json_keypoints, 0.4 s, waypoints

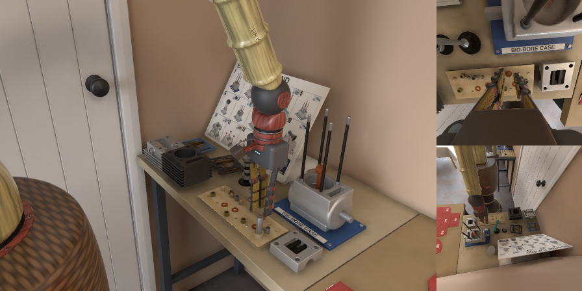R 581 -157 52, 0 0 -100, -33 -95 0, 21. Base. Camera -58 -507 562, 71 54 -44, 61 -79 0
{"arm": {"points": [580.7, -156.7, 171.6, 587.8, -137.0, 51.6, 574.3, -176.2, 51.5]}, "base": [0.0, 0.0, 0.000]}

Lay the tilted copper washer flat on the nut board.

{"arm": {"points": [580.4, -153.8, 153.3, 589.6, -135.6, 33.3, 572.4, -173.3, 33.4]}}
